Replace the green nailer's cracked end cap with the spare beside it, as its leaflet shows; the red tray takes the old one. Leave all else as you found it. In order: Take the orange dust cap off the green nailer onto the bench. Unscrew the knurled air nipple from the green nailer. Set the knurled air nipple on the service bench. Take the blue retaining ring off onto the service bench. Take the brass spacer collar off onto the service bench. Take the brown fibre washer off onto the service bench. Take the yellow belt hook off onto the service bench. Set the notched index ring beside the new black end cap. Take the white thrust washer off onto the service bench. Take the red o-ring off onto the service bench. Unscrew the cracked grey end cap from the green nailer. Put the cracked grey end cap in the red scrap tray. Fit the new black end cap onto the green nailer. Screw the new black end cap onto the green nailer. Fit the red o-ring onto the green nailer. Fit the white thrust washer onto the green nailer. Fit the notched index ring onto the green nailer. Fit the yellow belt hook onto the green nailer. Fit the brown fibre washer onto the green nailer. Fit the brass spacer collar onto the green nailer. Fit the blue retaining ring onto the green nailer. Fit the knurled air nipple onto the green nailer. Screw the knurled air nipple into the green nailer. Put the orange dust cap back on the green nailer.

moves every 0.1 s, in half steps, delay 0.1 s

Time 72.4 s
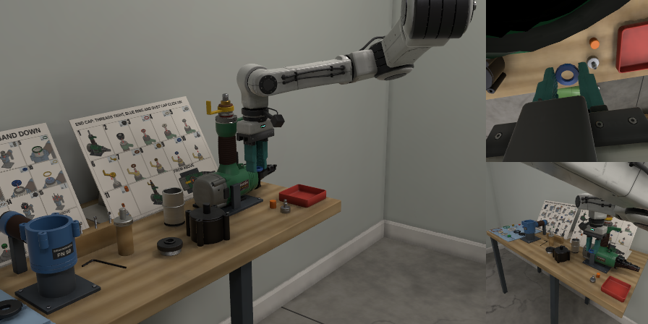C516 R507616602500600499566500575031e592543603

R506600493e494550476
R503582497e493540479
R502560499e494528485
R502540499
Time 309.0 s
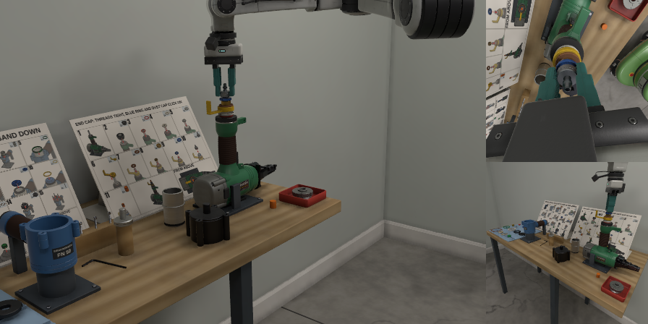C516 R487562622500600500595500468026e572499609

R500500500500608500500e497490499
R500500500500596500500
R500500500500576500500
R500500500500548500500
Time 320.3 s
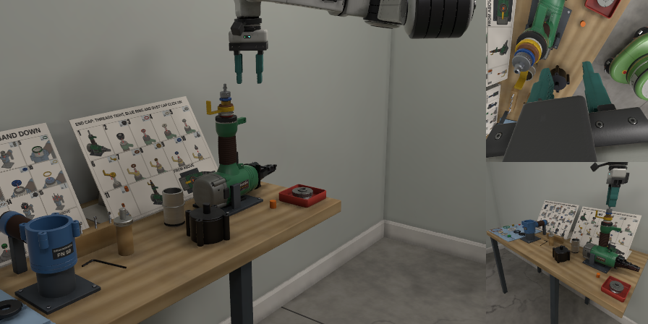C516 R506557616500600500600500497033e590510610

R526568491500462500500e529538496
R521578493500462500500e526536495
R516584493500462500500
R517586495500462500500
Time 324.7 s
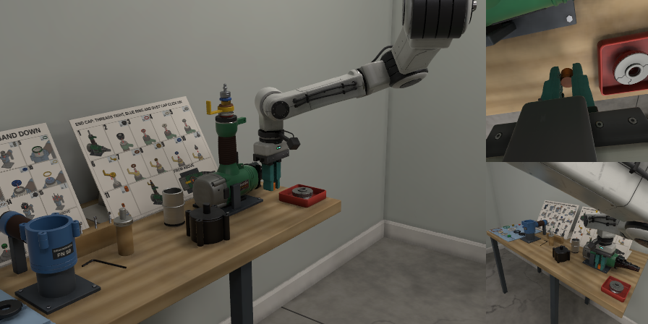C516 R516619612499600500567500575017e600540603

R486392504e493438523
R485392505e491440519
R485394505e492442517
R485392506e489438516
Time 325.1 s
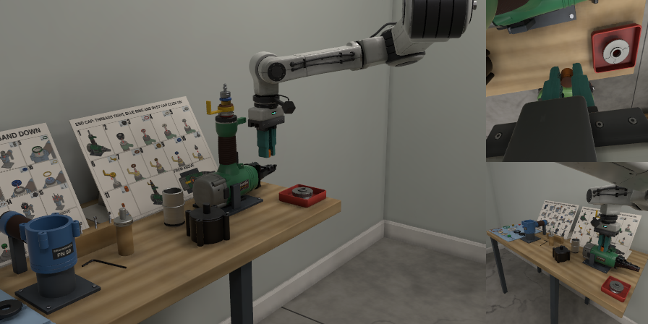C516 R513596613499600500567500575017e598527607

R485392505
R485392505
R485394505
R484394507e479438507
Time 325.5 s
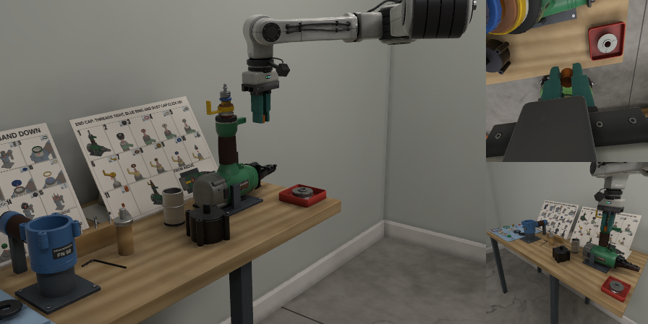C516 R510572614499600500567500575017e596515610

R472400510e467436505
R456406515
R439424520
R422450527
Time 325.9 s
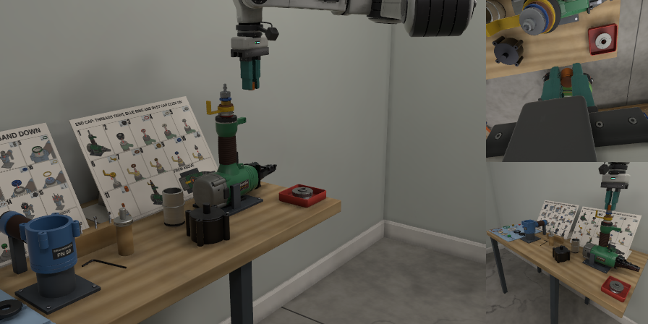C516 R501553617500600500567500575017e586503610

R422474527
R440490522
R463498514
hold
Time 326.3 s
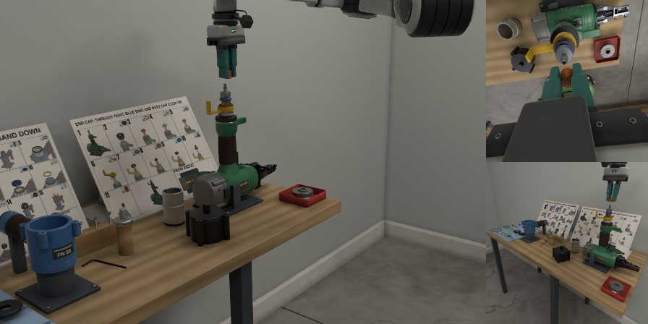C516 R488549622500600500567500575017e572501609

R496502502
hold
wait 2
R502508499
R502516499e498500501
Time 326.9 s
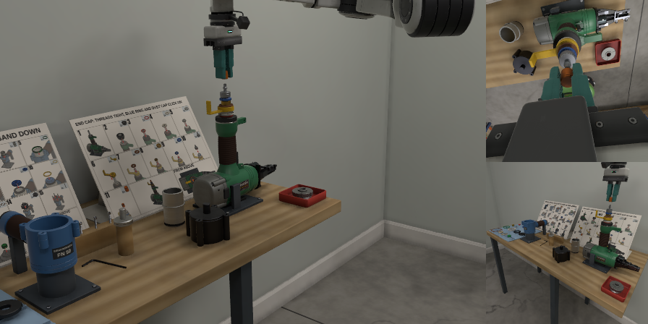C516 R487550622500600500567500575017e572502609

R500522500
R500520500
R500522500
R501522497
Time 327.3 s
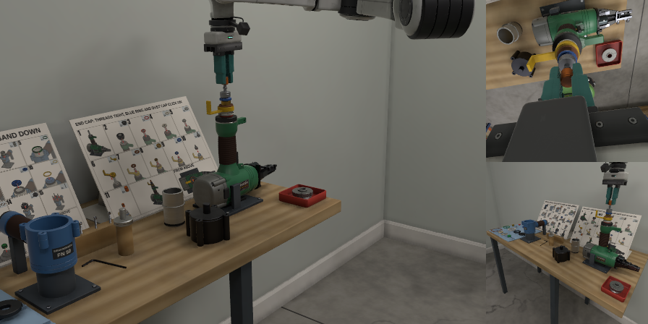C516 R487554622500600500567500575017e572504609

R501520497
R500516500
R500514500
hold
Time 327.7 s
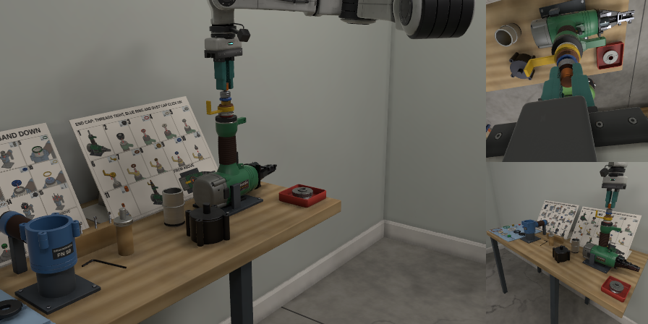C516 R487557622499600500567500575017e572505609

hold
R502504499
R501496497
R501494497
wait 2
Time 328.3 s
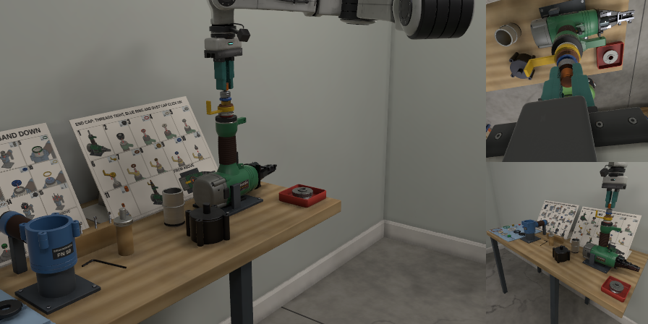C516 R487557622500600500567500575017e572505609

R502494499500500500515
hold
hold
hold
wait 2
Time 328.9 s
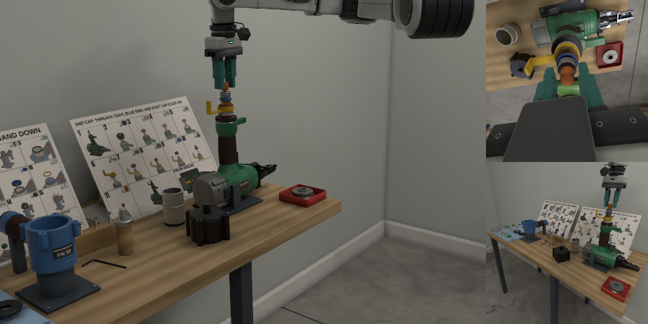C516 R487557622500600500567500575032e572505609

R499488498499500498540
R499468498500500500540
R501444497500500500540
R508426494500500500540e504454498
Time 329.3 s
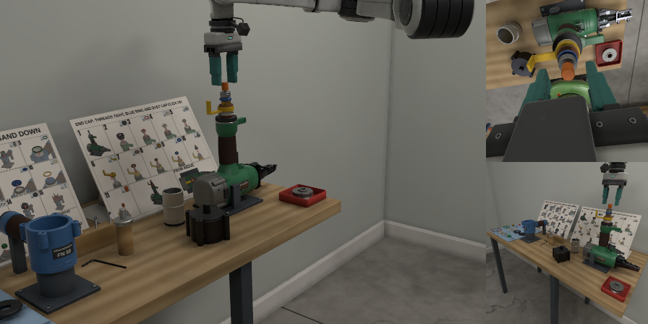C516 R487550622500600500567500574059e572502609

R521426482500500500536e522452499
R539438465
R552456453
R558470448e561460500
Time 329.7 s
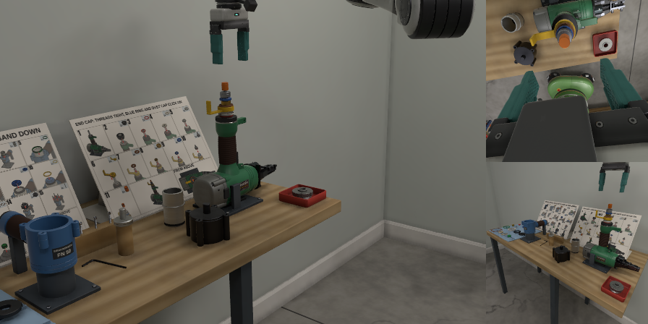C516 R496536614499600500567500575094e579494609

R555480452e559452496
R544486461e544470496
R525494476e525488498
R511498491
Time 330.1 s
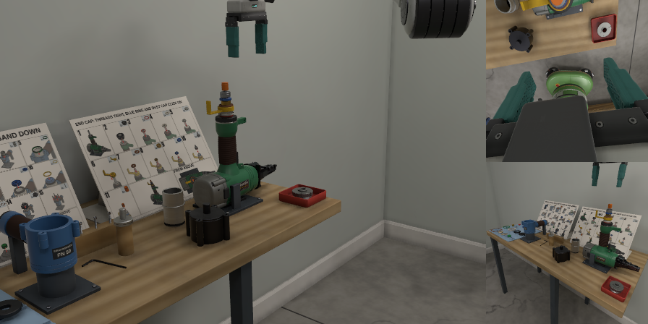C516 R503534608500600500567500574094e589487609

hold
hold
hold
hold
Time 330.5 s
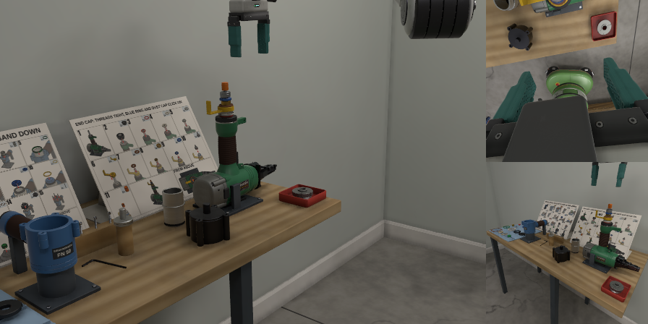C516 R504534607500600500567500574094e589487609

hold
hold
hold
hold
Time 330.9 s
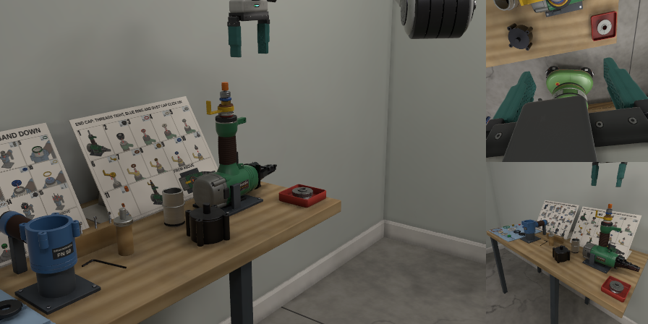C516 R504534607500600500567500574094e589487609

hold
hold
hold
hold
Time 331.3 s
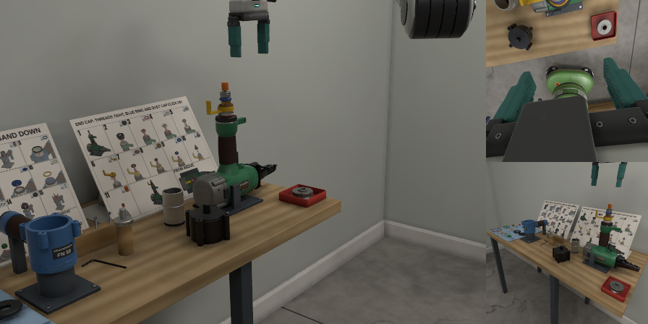C516 R504534607500600500567500574094e589487609

done
